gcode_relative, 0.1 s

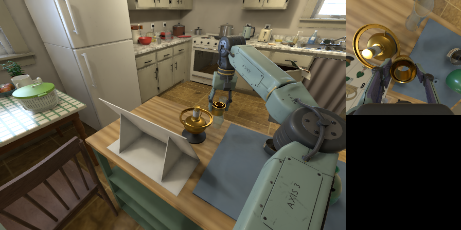R 821 131 1015, 0 0 -100, 34 -94 0, 57. Base. Head 29 35. Camera 233 42 1365, 72 39 -58, 48 -88 0

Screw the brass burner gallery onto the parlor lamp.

G91 G1 X-0.6 Y20.5 Z6.4 A0.0 B0.1 C2.4 S45.6
